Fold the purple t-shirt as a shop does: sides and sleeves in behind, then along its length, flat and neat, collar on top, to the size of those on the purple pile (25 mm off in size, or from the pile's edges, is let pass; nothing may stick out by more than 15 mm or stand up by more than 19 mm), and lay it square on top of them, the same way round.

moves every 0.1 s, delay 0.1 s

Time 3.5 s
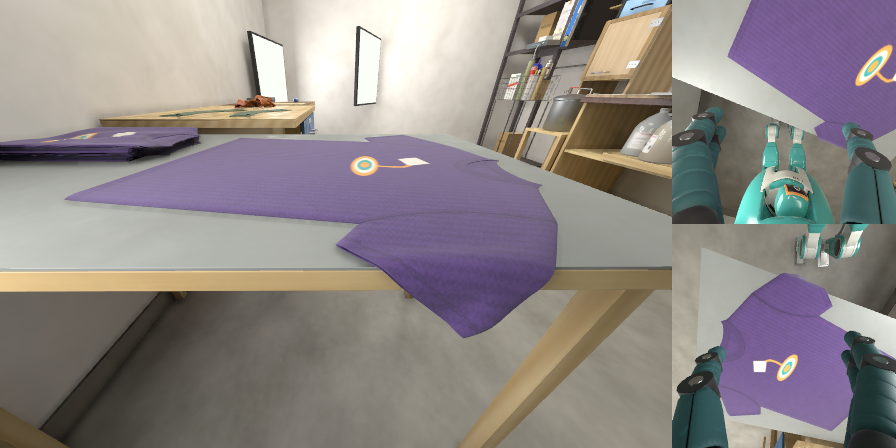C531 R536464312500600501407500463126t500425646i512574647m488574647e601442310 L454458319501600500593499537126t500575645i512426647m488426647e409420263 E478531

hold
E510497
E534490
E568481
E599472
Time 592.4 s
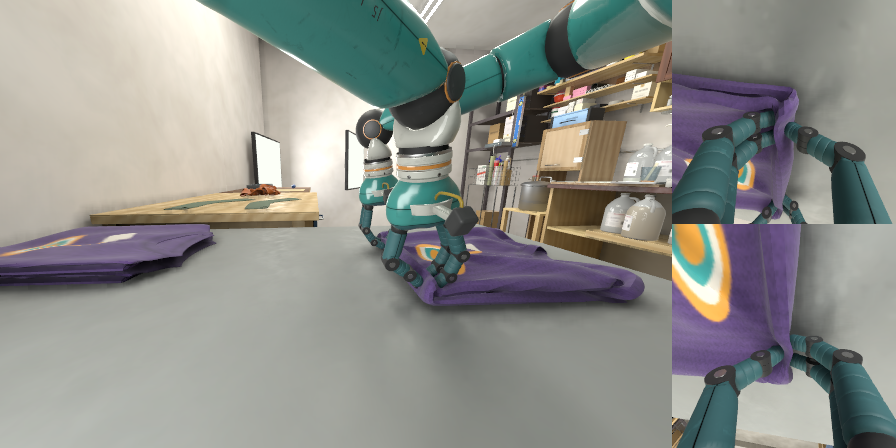C512 R527535373515598512402516492003t500492641i512511645m488512644e582455336 L530536324514597518402516492003t500509640i512488644m488488644e468465263 E454512

R501500500500500501500t500509496i500490496m500491497 L501500500500500501500t500480489i500519492m500519492
R501500500500500501500t500515493i500485494m500486495 Lt500479488i500520491m500520491
R502500500500500501500 L502501500500500501500t500478488i500521491m500521491
L501501500500500501500t500478487
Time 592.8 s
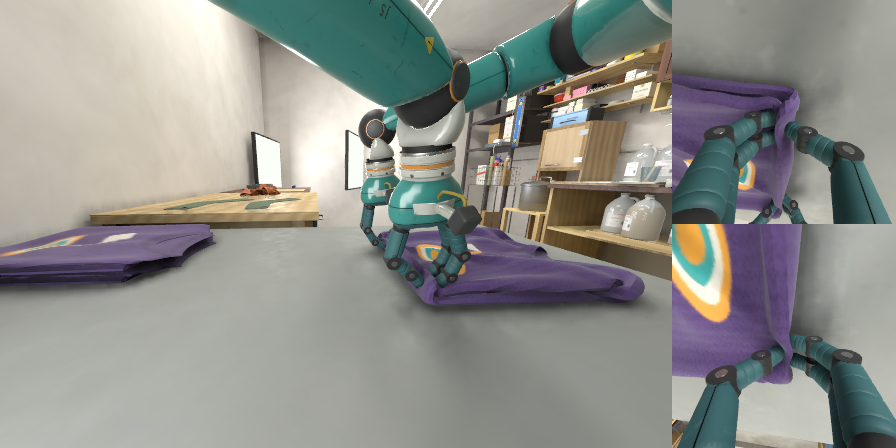C512 R527535373514598512401515492002t500492642i512511645m488512645e583454335 L530535324513597518401515492003t500509641i512488644m488489644e469465263 E454512

Rt500514493i500486494
Rt500512494i500487495m500488495 Lt500478488i500520491
Rt500515493i500485494m500486494 Lt500477487
Rt500523486i500478489m500479490 Lt500476486i500521490m500521489
Rt500524485i500477488m500478489
Rm500477489 Lm500522489
Rt500524485i500476488
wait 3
R500501501
hold
R501501500
R501501500
hold
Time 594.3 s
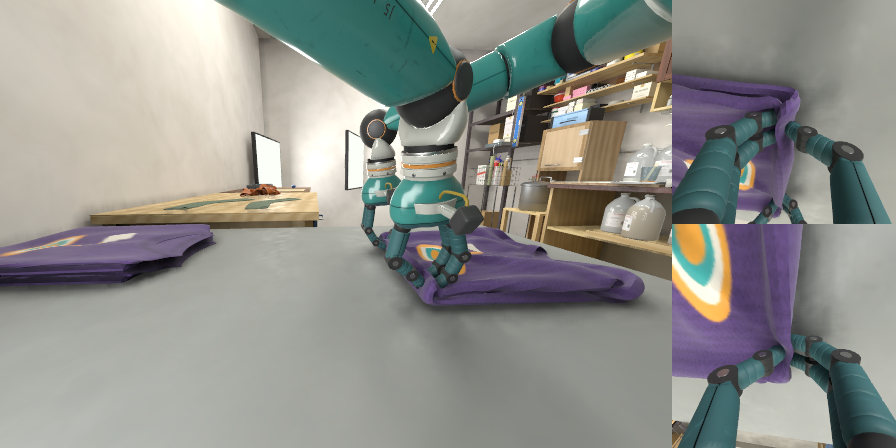C512 R528535373513598512401514492001t500493642i512511645m488511645e583454335 L530535324513598518401514492003t500509642i512488645m488489645e469465263 E454512

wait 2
R499499500 L500500500
R498498500 L499498500
R497496501500501501500 L496496500501501500500
R495493501 L494493501501501501500
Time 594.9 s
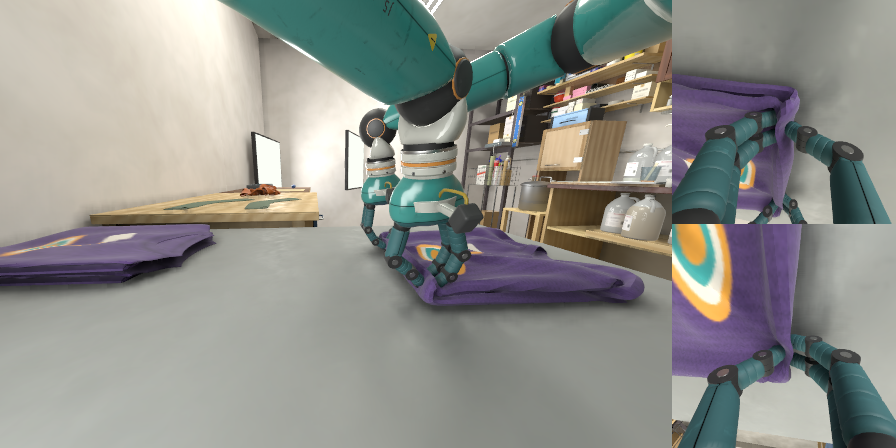C512 R527535373513598512401514493001t500493642i512511645m488511645e583454335 L529534324513597519401514493003t500509642i512488645m488489645e468464263 E454512

R493490501501502501500 L491490501500502501500
R490488501501502501500 L490488501500502501500
R489488502501502501500 L487488502501502501500
R488490502501502501500 L486490502501502501500
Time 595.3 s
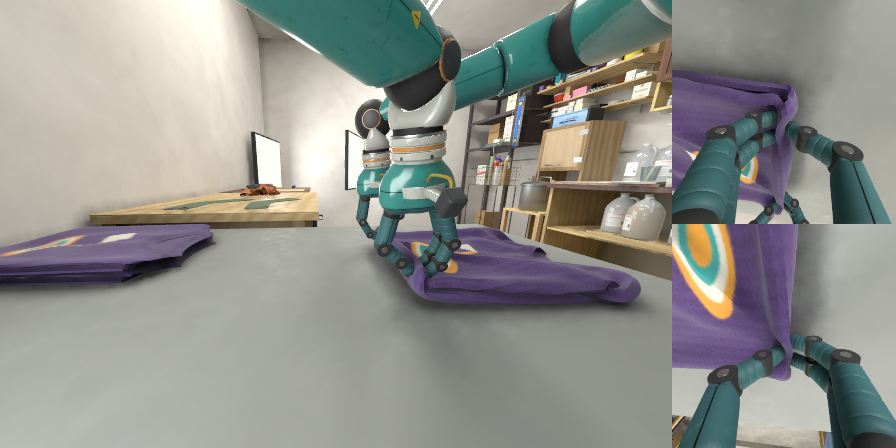C512 R524530373512599512401513495001t500493642i512511645m488511645e582454335 L526530324512597519401513495003t500509642i512489645m488489645e466461263 E454512

R487492503501502501500 L485492503501502501500
R486494503500502501500 L485494503501502501500
R487495503500502501500e491502505 L484495503501502501500
R487496504501502501500e492500504 L483496504501502502500
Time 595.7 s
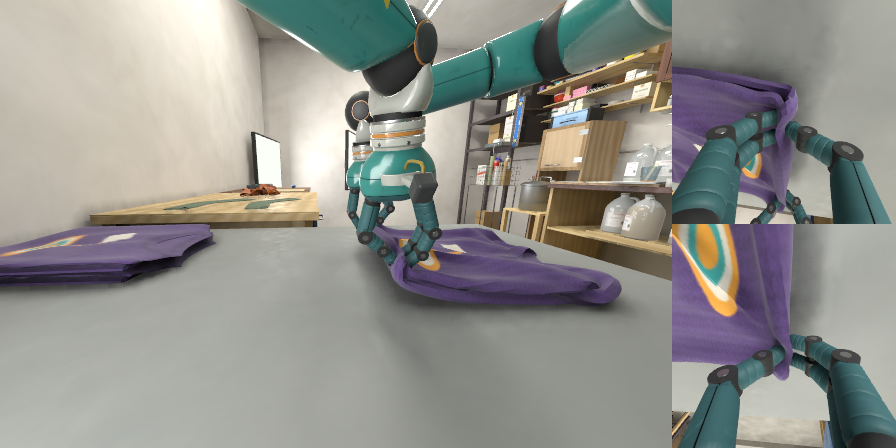C512 R518527374511599512401511498001t500493642i512511645m488511645e580455337 L520527325511597520401512499003t500509642i512489645m488489645e460458263 E454512

R486495504501502502500 L483496504
R486496505501502501500 L483495504501502502500
R485497505501502501500 L483496505
R484497505501501502500 L482497506501502501500
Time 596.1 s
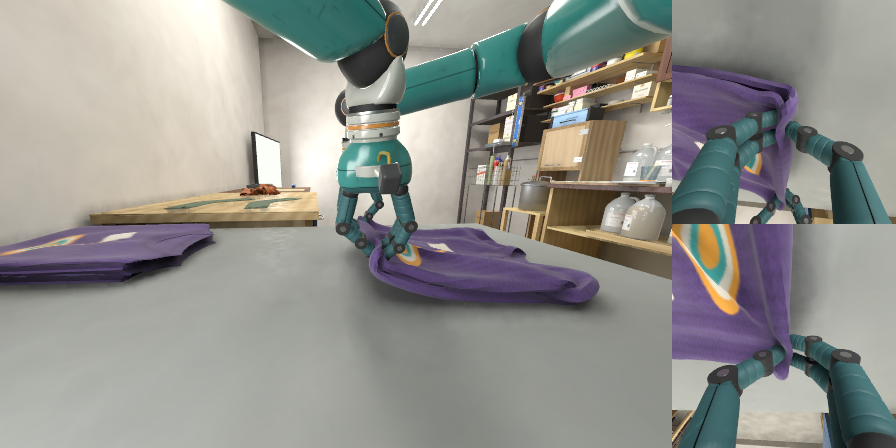C512 R511525376509599514400509502001t500493642i512511645m488511645e574456340 L511525328509597522400509502003t500509642i512489645m488489645e454456263 E454512

R485497506501501502500 L481498506501502501500
R485497506501502501500 L481498506501502502500
R485499506501502501500 L482498506501501502500
R486499506 L483498506501501501500
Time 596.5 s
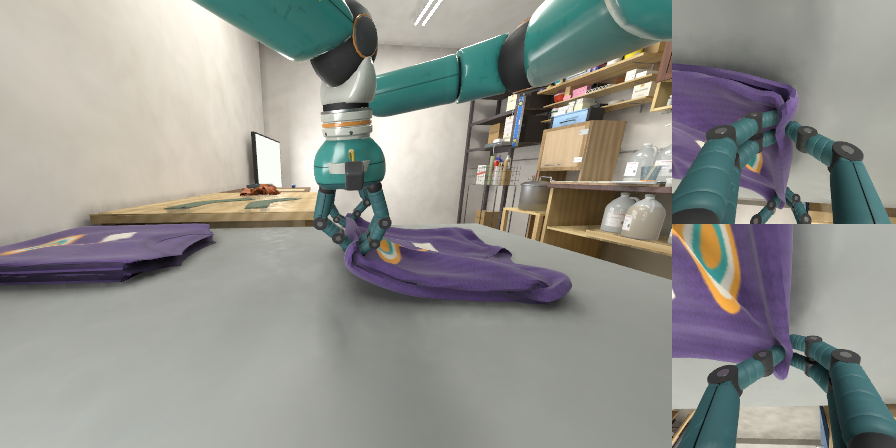C512 R506524378508599514400507504001t500493642i512511645m488511645e571458342 L504524330508597523400507504003t500509642i512489645m488489645e450456262 E454512

R488499505501501501500 L486499505501501501500
R491499504 L489500504
R494500503500501501500 L492500503
R496500502 L495500502500501501500
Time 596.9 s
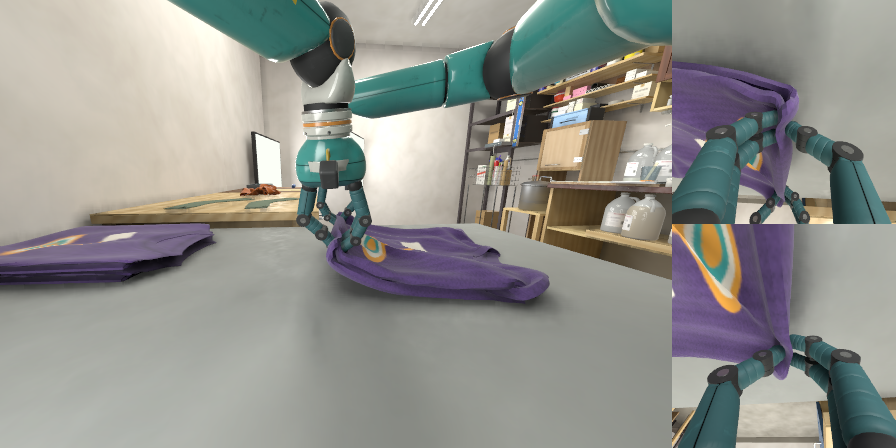C512 R501523381506599515400506505001t500493642i512511645m488511645e566460344 L498523332507597524400506505003t500509642i512489645m488489645e447456262 E454512

hold
hold
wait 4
L501500499
hold
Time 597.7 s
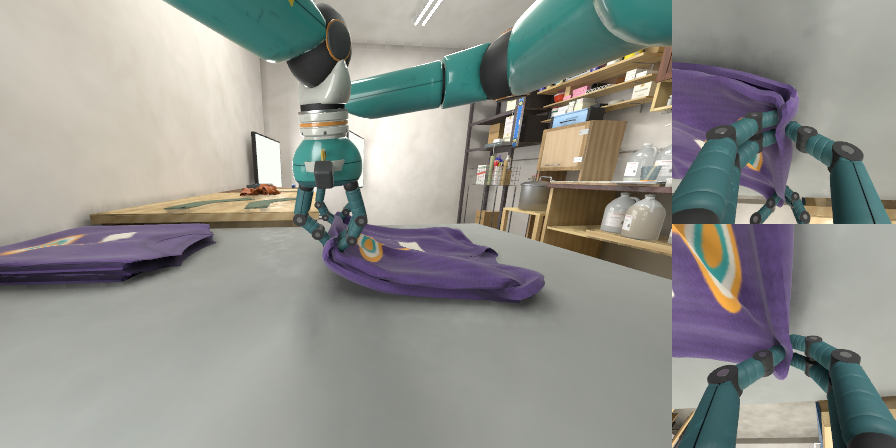C512 R500523381506599515400505506001t500493642i512511645m488511645e566460344 L498523332506597523400505506003t500509642i512489645m488489645e447456262 E454512

L500500500
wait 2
R499500500 L499500500
R498500501 L498500501
R496500502501500501500 L495500502501500500500
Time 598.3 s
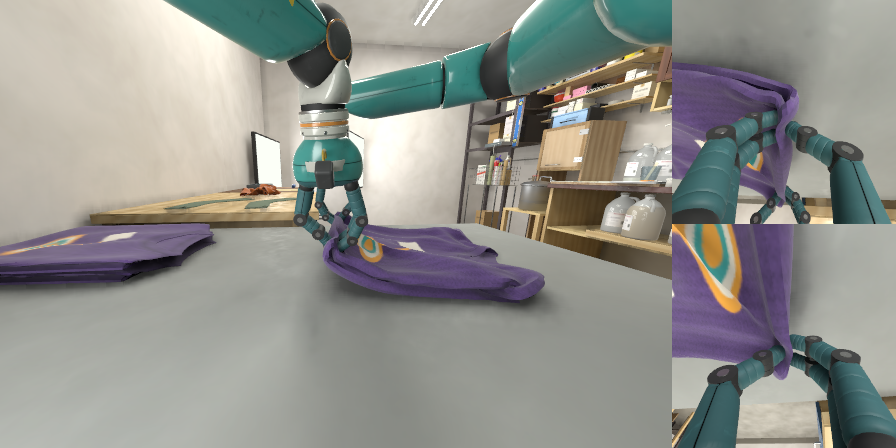C512 R500524381506599515400505506001t500493642i512511645m488511645e565460344 L498523332506597524400505506003t500509642i512489645m488489645e447456262 E454512

R494499502 L493499503
R492499503 L490499503
R489499504501501501500 L488499504501500501500
R487499505501501502500 L485499505501501502500
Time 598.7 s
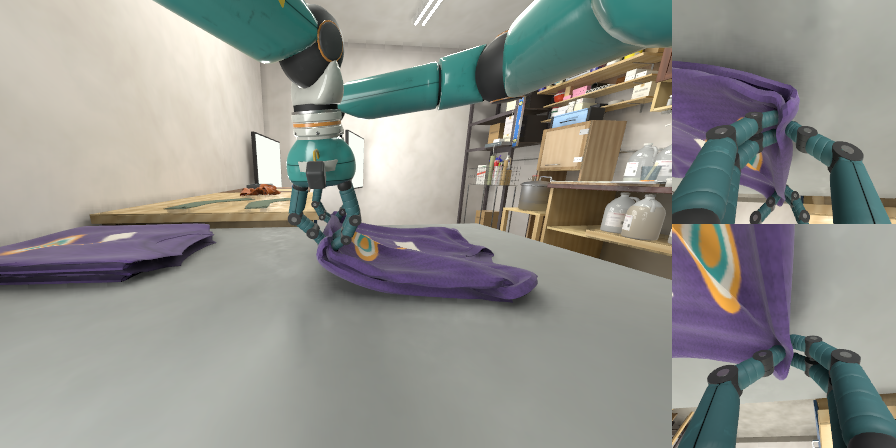C512 R498523382505599516400505506001t500493642i512511645m488511645e564461345 L495523333506597524400505506003t500509642i512489645m488489645e445456261 E454512

R485498506 L483498506
R484498507501500502500 L482498507501501501500
R483498506502501502500 L481498507502501501500
R482498506502501502500 L480498506502501502500
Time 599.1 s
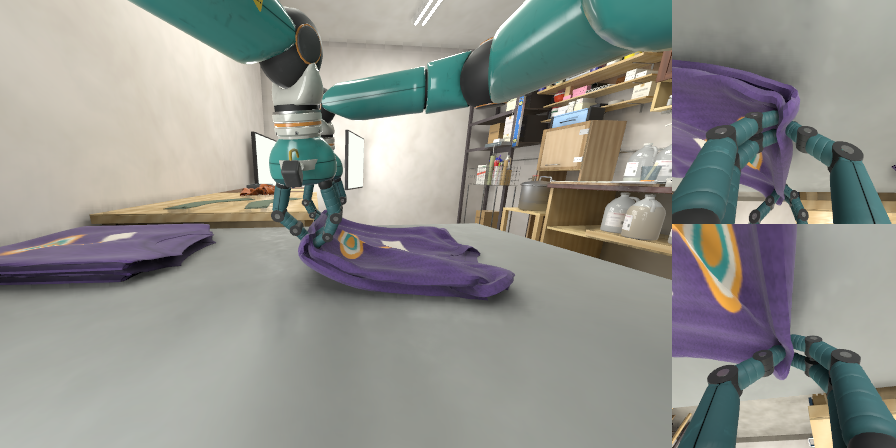C512 R491523385503598517400501507001t500493642i512511645m488511645e558463346 L487523336505596526400503507003t500509642i512489645m488489645e441456260 E454512

R482498506501501502500 L481498506
R482498506501501502500 L481498506501500502500
R482498506501500502500 L481498506501500502500i500521490
R482498506501500503500 L481498505502501502500
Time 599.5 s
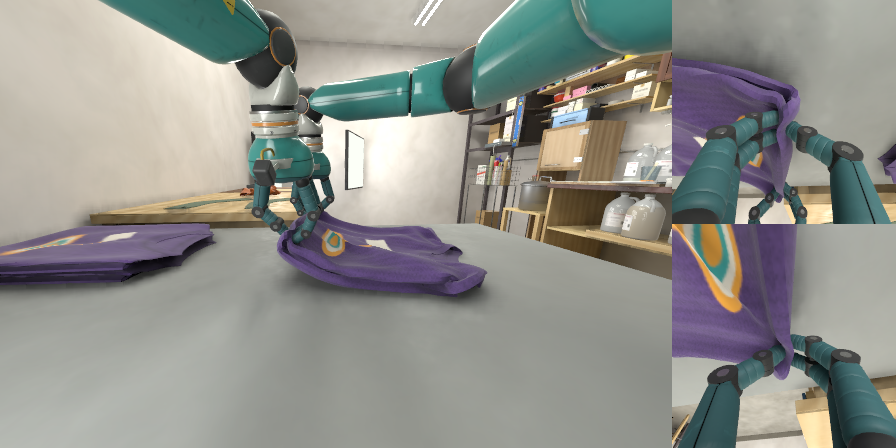C512 R483522387500598519400499508001t500493642i512511646m488511645e551465347 L479522339502596528400500508003t500509642i512489645m488489645e438456260 E454512

R482499506502501503500 L480499505
R482499505e484498501 L481499506501501501500
R482498505501501502500e484500501 L481498506501501502500t500475485
R482498505501500502500e486501500 L481498505502501502500
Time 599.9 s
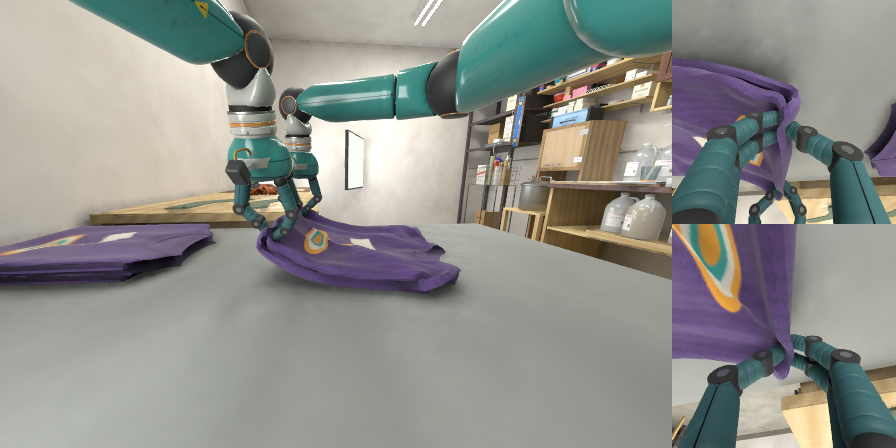C512 R476521389498598520401496509001t500493642i512511646m488511645e546465348 L471521341501596529400499509003t500509642i512489645m488489645e435456259 E454512

R482499505502500502500 L481498505
R481498505502500503500 L482498505501499501500
R481499505502500503500 L482499504501499502500
R482498505502499502500 L481499504501499503500
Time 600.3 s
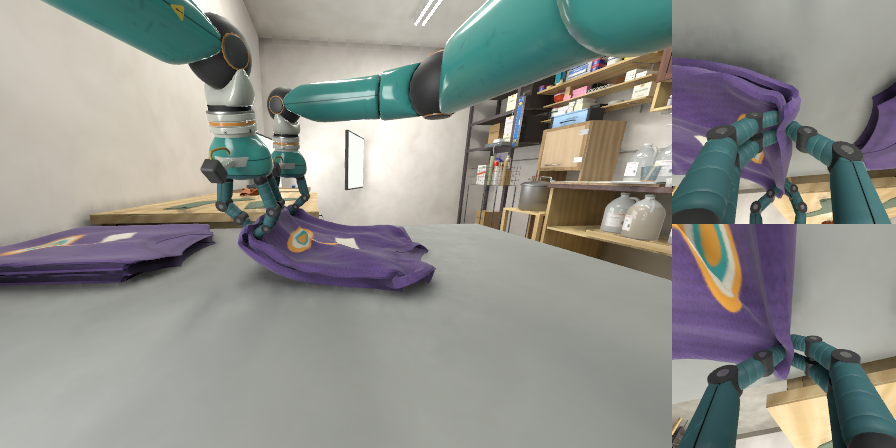C512 R468521391494597522401492509001t500493642i512511646m488511645e540466348 L463520343499595531400496509003t500509642i512489645m488489645e432457258 E454512

R481498504502499502500 L481498505501499502500
R481498504502499503500 L482498504501499502500
R481499505502499503500 L483498504501499502500
R481499504502499503500 L483499504501499502500
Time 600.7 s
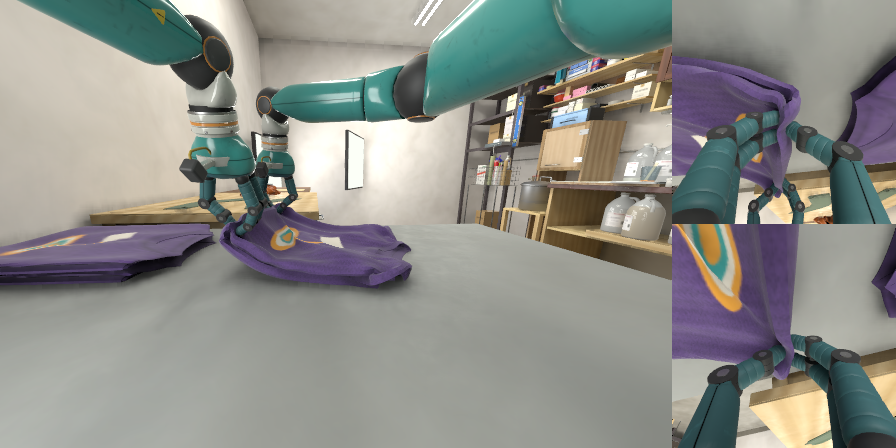C512 R460520393491597524401488508001t500493642i512511646m488511646e533467347 L455520345496594532401493508003t500509642i512489645m488489645e430457257 E454512

R480499504502499503500 L482499504501499502500
R481498504502499502500 L482498504501499502500
R482498503502499502500 L483498503
R485499503502499502500 L486499502501499501500
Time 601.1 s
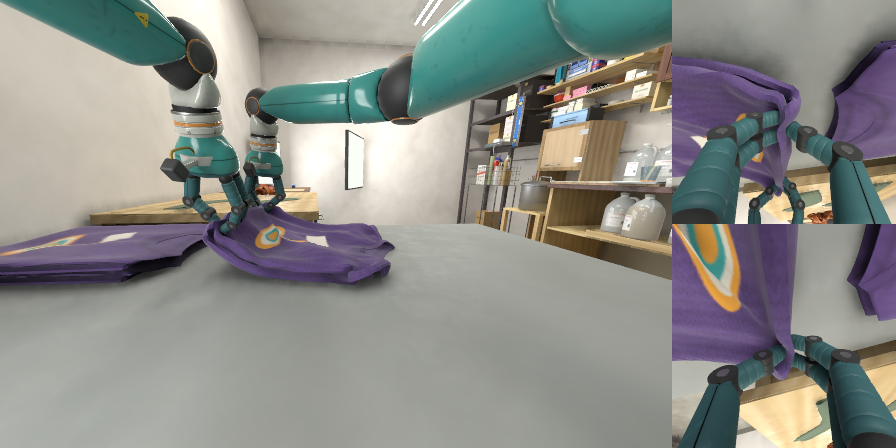C512 R452519395487596526401485506001t500493642i512511646m488512646e526468346 L448519347493594534401490506003t500509642i512490645m488489645e429457256 E454512

R487500502 L489500502501499501500
R489499501501500502500 L491500502
R491499501 L492499501500500501500
R495500502501500501500 L495499501
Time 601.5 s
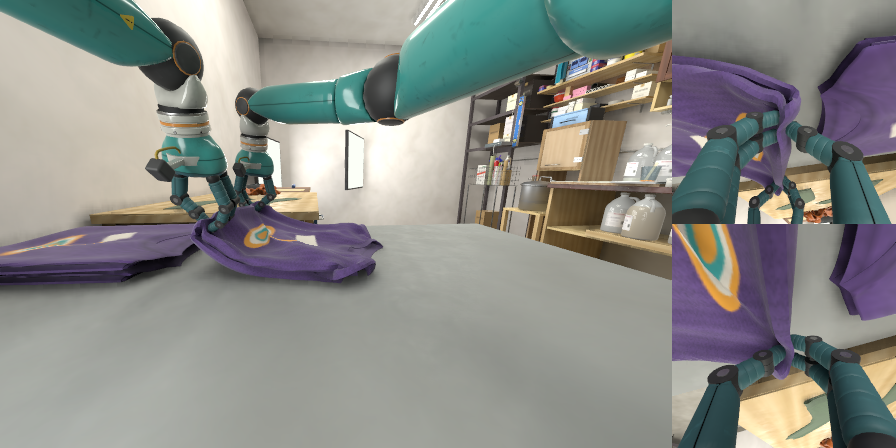C512 R446519396484595528402482505001t500493642i512511646m488512646e521469345 L442519347491593534401489505003t500509642i512490645m488489645e427457256 E454512

R497500501 L497500501501500501500
hold
hold
hold
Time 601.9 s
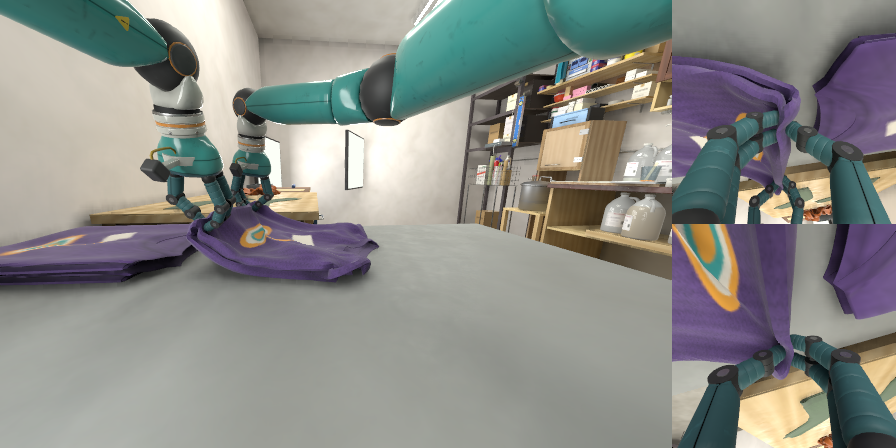C512 R444519396483594528402481505001t500493642i512511646m488512646e520469345 L441519348490593535401488505003t500509642i512490645m488489645e427457256 E454512

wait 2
R498499500500499500500 L499499500
R496498500 L498498500500499500500
R493497500501499501500 L495497500500499501500
R491497500502499502500 L493496500500499501500
